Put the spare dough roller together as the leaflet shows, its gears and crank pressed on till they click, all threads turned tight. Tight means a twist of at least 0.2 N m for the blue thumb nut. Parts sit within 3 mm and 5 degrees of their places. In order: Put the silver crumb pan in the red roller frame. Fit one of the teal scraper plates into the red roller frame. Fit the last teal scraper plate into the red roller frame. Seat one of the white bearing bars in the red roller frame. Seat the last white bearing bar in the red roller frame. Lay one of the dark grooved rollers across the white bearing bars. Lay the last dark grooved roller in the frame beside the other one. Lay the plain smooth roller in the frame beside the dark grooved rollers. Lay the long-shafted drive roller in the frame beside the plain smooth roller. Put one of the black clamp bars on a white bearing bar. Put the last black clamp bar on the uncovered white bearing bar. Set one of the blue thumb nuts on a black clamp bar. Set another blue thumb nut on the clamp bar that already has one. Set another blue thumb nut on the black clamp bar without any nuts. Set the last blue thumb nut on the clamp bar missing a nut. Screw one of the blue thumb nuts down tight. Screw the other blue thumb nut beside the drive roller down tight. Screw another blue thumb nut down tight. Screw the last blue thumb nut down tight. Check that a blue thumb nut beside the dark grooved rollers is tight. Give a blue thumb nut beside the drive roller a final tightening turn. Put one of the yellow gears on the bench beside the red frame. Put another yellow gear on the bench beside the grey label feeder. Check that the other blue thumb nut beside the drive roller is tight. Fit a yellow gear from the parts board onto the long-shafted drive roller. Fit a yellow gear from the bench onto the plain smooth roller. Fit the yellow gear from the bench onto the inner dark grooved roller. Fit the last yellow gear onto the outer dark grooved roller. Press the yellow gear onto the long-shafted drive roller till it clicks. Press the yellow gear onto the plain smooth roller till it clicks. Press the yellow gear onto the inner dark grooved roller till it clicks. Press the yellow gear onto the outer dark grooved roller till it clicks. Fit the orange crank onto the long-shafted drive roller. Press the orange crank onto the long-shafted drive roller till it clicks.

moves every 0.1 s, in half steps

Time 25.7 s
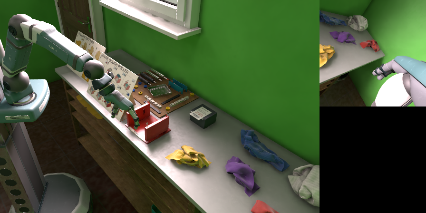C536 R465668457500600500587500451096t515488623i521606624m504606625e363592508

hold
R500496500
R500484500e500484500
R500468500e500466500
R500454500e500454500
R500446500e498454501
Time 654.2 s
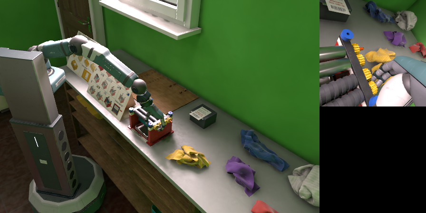C536 R495723513483598503591517463056t515511624i521583625m504582625e403631554

R500498500
R500496500
R500488500
R500478500
R498470502
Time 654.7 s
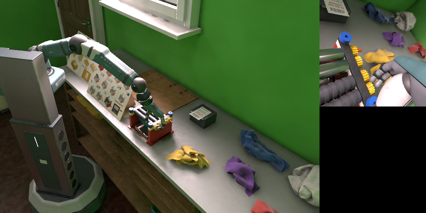C536 R495720513483598503591517463056t515512624i521583625m504582625e403630555

R496468504
R488474504
R474486500500502500500
R470496500
R480504504
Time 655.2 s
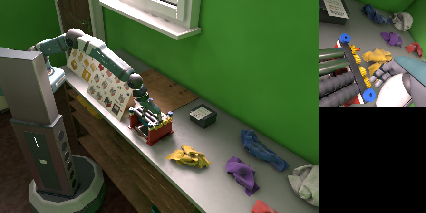C536 R490716514483598503591517462056t515512624i521583625m504582625e400623555

R490508506
R498510504
R500508500
hold
R500504498
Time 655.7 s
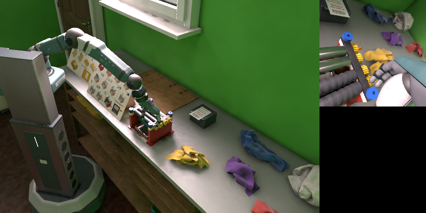C536 R490717515483599503591517462056t515512624i521582625m504582625e399622556

R502504496
R504504494i500500501
R504504492
R506502490i500502501
R506502490i500504500
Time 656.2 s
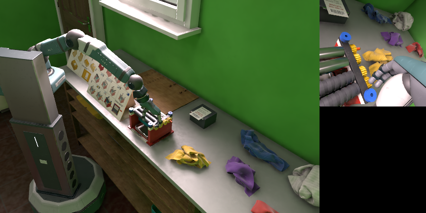C536 R491717513483599503591517462054t515512624i521579626m504582625e400624555

R504500492i500504500
R502494494i500504500
R500480496
R500464498i500501500
R500464500i500499500
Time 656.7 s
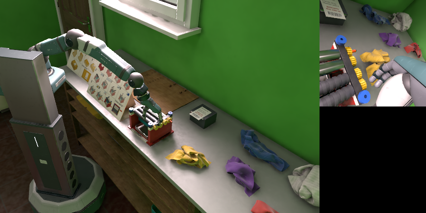C536 R491712512483598503591517462056t515512624i521583626m504582625e400623555

R500480500
hold
hold
hold
R508500526500496500500
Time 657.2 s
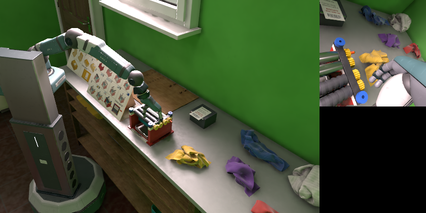C536 R491711513483598503591517462056t515512624i521582626m504582625e399622555

R516500556500492500500
R525500588500486500500
R527500608500482500500
R525500620500480500500
R523498624500480500500
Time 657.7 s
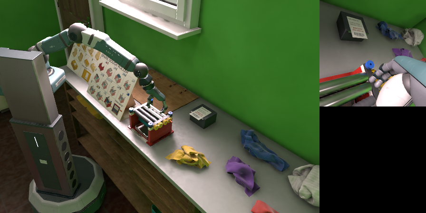C536 R497711534483598501595517474056t515512624i521582626m504582625e401619564

R519498626500480500500
R513500626500480502500
R507500628500480502500
R503500628500480500500
R497504628500480500500
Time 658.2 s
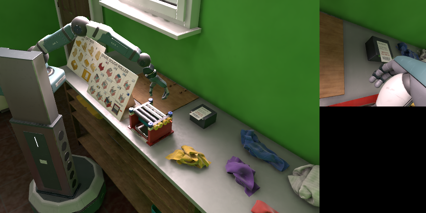C536 R500711569482598497598517493056t515512624i521582626m504582625e402615578

R491506628500478502500
R483512626500478504500
R475520622500478504500
R467538606500480506500
R463554586498482506500
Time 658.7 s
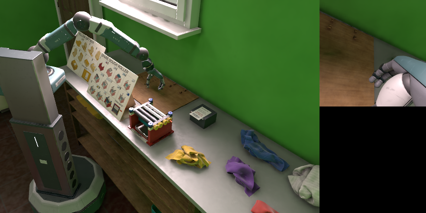C536 R494717598479598493597521512056t515512624i521582626m504582625e402613591

R472562554500490506500
R484558526500496504500
R494536508
hold
R500500502
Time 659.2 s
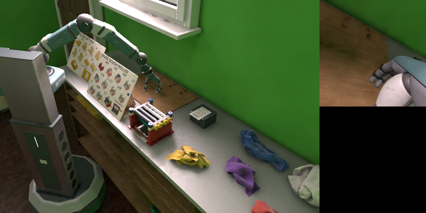C536 R491727603478597492596523515056t515512624i521582626m504582625e404617594

hold
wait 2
Rt500499500i500501500m500499500
Rt500494501i499507501m500489497
Rt500486501i497515500m501474482
Rt500480499i495520498m502467464
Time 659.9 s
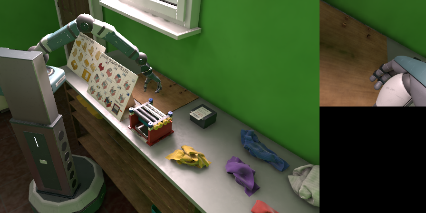C536 R491727603478597492596523515059t515505625i520590626m504569620e404617594

Rt500482498i495516497m502474460
Rm501487472
Rm501496487
Rm500498493
Rm500500495
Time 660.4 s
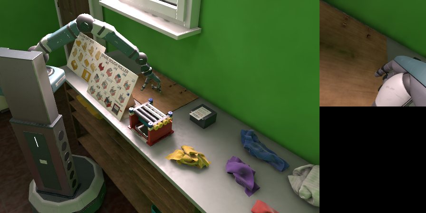C536 R491727603478597492596523515072t515488623i515606624m506543579e404617594

hold
hold
hold
hold
R490504528500494500500t500508502i500486502
R478510562500488500500t500512502i500482502
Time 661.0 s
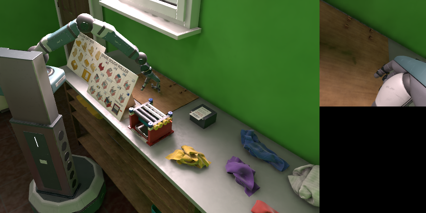C536 R490727605478597492596523517069t515489623i515603624m506543574e404617595

R465514594498480502500t500512501i500484501
R455518610498478502500t500511500i500489500
R445520620498476502500t500509500i500489500
R439520622498474502500t500511500i500488500
R433520620498474504500t500511500i500488500
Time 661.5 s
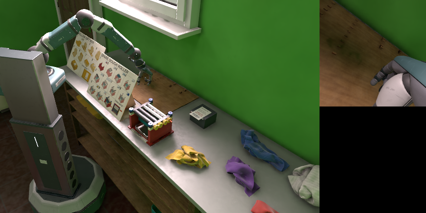C536 R478731632479597486590525535040t515507625i515579626m506543574e401615608

R427520617498474504500t500509500i500495500
R421520613498474502500t500509500i500496500
R417520609500474502500t500509500
R413520605498474502500t500501499i500494499m500500499
R413520597498476502500t500503500i500499500m500501500
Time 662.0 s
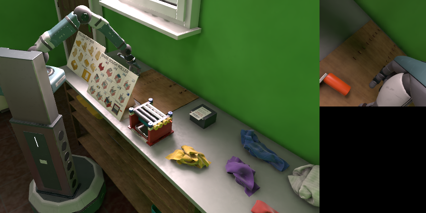C536 R456737662481596479577528557023t515519624i515570625m506543574e394614622

R425518579498480502500t500504499i500495499
R442512556498484502500t501511498i501491498m500500498
R468506530t500502500i500501500m500500501
R488502512m500500501
R496500504
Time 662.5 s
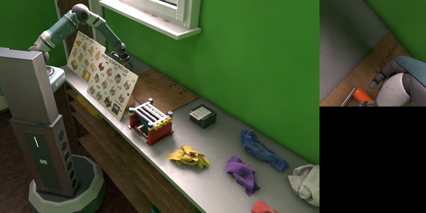C536 R447739671482596477571529564017t516524624i516569625m506544574e390614629

hold
R500500502500500500500
R500500500t500499500
R500510500
R498526498
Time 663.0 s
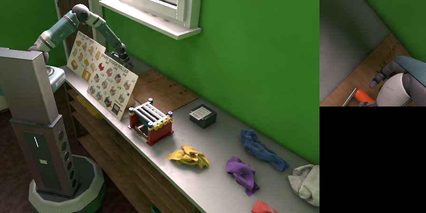C536 R446741671482596477571529564020t515522624i516571625m506544574e390615629

R498538498
R500540500
R500530500
hold
hold
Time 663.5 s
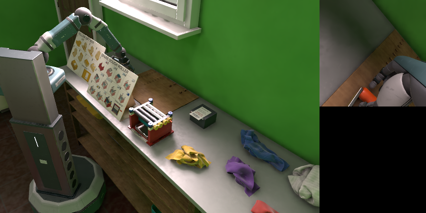C536 R446747671482596477572529564020t515522624i516570625m506544574e392619631

Rt500505500i500497501
R498506498
Rt500505500i500496500
Rt500504500i500494500
Rt500504500i500495500
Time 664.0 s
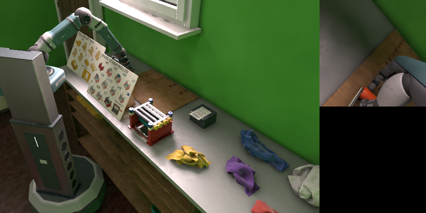C536 R446747671482596477572529564011t515528624i516564625m506544574e393620631

Rt500504500i500496500
Rt499500500i500499500
Rt501507498i501493498m500500499
Rt501515495i502486495m500500497
Rt502521493i503481493
R500496500m500500497
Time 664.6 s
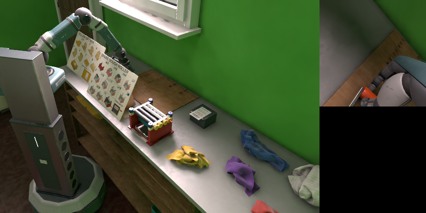C536 R446748671482596477572529564007t515530624i516561625m506544572e393620631

R500474500i503481493m500500497
R500446500m500500497
R498414498t502520493m500500497
R498390500
R500376500m500500497
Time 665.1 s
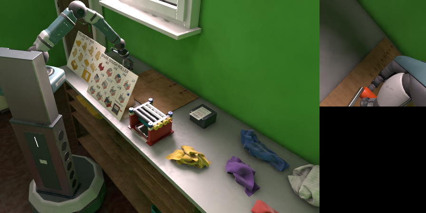C536 R446732671482596477572529564007t515531624i516561625m506544568e387609627

R500372500
R500370500m500500497
R500370500
R500372500m500500497
R500372500
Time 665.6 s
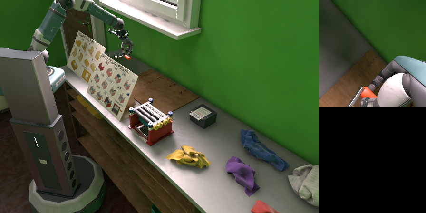C536 R446695671482596477572529564007t515531624i515561625m506544564e375595619

R500374500
R500380502
R500402502
R500428500
R502462500
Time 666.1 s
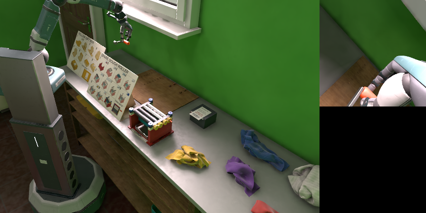C536 R446670671482596477572529564007t515531624i515561625m506544563e367589613

hold
R500500500
hold
hold
B499500506
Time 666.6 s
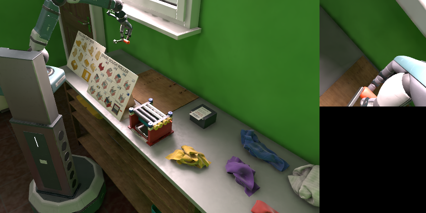C536 R446670671482596477571529564007t515531624i515561625m506544563e367588613

B497500516
B494500529
R498498500 B491500540
B489500550
B487499559
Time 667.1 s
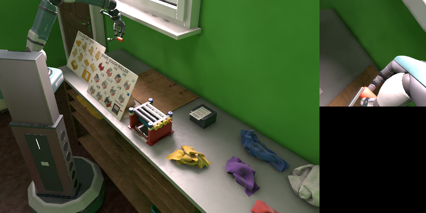C536 R432670682485596475563529572007t515531624i515561625m506544563e362588614

R498500502 B486499568
R498500502500498500500 B484499574
B483499578
B483499581
B483499583
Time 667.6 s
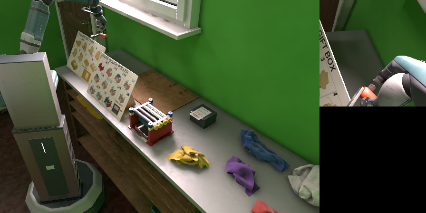C536 R398670697493596471540529587007t515531624i515561625m506544563e350588613

B482498583
B482498581
B484499577
B485499571
B486499564
